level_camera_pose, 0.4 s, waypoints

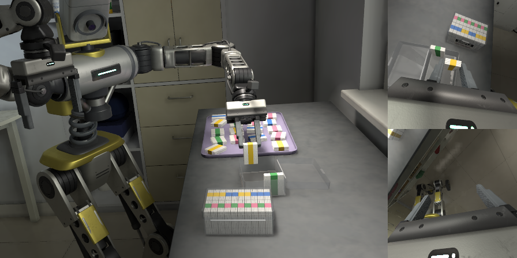R -312 210 770, 0 100 0, -57 0 -82, 110. L 119 392 976, -1 71 -70, -100 0 2, 37. Base. Camera 518, -3 33 94, 100 8 0
R422552442500600500443500418110 L530598494499571430400500502037 B500500500

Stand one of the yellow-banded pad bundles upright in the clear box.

R422552443 L529605482498570429400500503036
